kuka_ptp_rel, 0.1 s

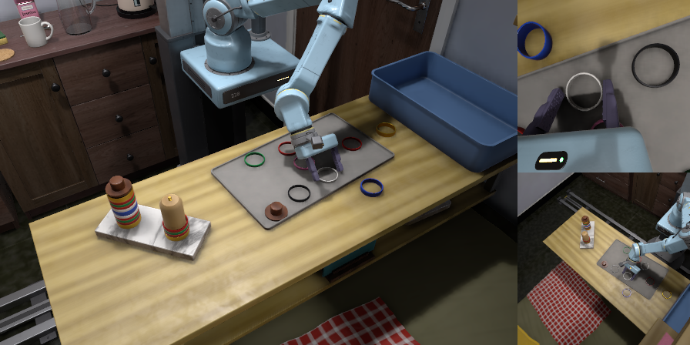R joints -29 63 -49 118 125 55 48, 625 -53 20, 66 -2 -75, -2 -100 0, 62. Torso joints 541. Base. Camera 1245 -585 775, -64 37 -68, 51 86 -2

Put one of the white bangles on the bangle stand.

PTP_REL {A1 -0.02, A2 -0.03, A3 0.00, A4 -0.02, A5 0.00, A6 -0.06, A7 0.06}
GRIP(51.5)
